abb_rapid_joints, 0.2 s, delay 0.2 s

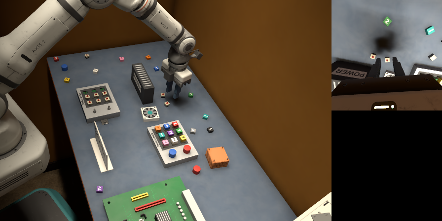R joints 13 46 89 0 46 -9, 647 -132 61, -1 0 -100, -7 -100 0, 30. Torso joints 495. Camera -57 -707 880, 54 45 -71, 73 -68 12
MoveAbsJ [12.6,45.6,88.9,-0.1,46.0,-8.8], vmax, fine, tool0;
g_MoveTo 30.4;
Set_torso [494.7];

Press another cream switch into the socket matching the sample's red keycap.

MoveAbsJ [12.7,47.0,88.9,-0.1,44.3,-9.9], vmax, fine, tool0;
